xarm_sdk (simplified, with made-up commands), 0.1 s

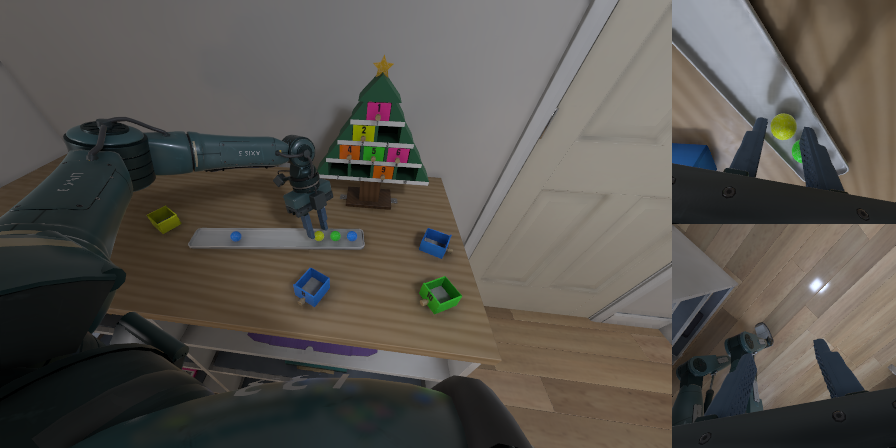R 248 -420 118, -1 0 -100, -26 -97 1, 60. L 498 282 37, -8 -22 -97, 94 -33 0, 35. Base. Head 26 43. Camera 104 36 487, 66 32 -68, 44 -90 0
right.set_servo_cartesian([248.2, -420.1, 117.5, 179.7, 0.4, -15.0])
right.set_gripper_position(462)
left.set_servo_cartesian([498.0, 281.7, 37.1, -180.0, 13.8, 70.6])
left.set_gripper_position(268)
base.move(0.0, 0.0, 0.0)
head.move(25.9, 43.0)

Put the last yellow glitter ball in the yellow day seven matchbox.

right.set_servo_cartesian([248.2, -420.1, 117.6, 179.7, 0.4, -15.0])
left.set_servo_cartesian([496.5, 278.0, 23.9, -180.0, 13.8, 70.2])
base.move(0.0, 0.1, 0.0)
